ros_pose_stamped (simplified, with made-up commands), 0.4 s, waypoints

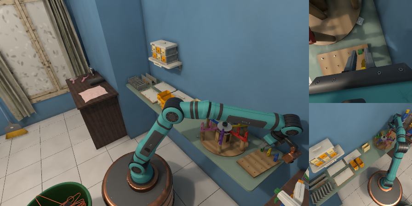R 857 -10 915, -20 28 -94, 82 57 0, 22. Base. Camera 455 -783 1718, -22 81 -55, 98 19 -11
pose: {position: {x: 0.8566, y: -0.0098, z: 0.9154}, orientation: {x: -0.454, y: -0.874, z: -0.081, w: 0.155}}
gripper: {position: 0.0221}
base: {forward: 0.0000, left: 0.0000, turn_left: 0.000}

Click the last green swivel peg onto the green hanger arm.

pose: {position: {x: 0.8566, y: -0.0098, z: 0.9014}, orientation: {x: -0.453, y: -0.876, z: -0.076, w: 0.149}}
base: {forward: 0.0001, left: -0.0001, turn_left: 0.000}
